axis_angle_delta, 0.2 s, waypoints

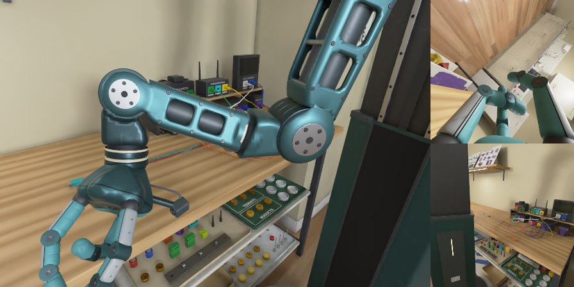R 488 71 107, 41 73 -54, 27 47 84, 30, tips 0 30 107, 18 10 152, -17 10 153. Base. Camera 399 285 370, -29 -86 -42, -95 31 1

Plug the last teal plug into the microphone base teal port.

position: 0.1 -0.1 0.0; gripper: 3.0; thumb: 0.0 0.0 -0.1; index: 0.1 0.1 -0.1; middle: 0.0 0.0 0.0
base: 0.9 0.0 -6.7
